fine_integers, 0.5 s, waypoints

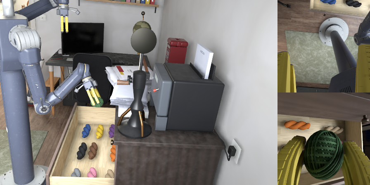R 398 -410 426, 17 -57 -81, -65 -68 34, 67. L 365 6 818, 0 0 -100, -39 -92 0, 110. Camera -368 -1643 1133, 62 68 -39, 76 -64 9
39758,-40998,42577,24381,-8506,4917,6732,36544,576,81832,30751,-6298,-15,11012

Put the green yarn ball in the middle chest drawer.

43898,-43960,23288,28480,-7832,3503,6585,36533,564,81838,30759,-6298,-15,11015
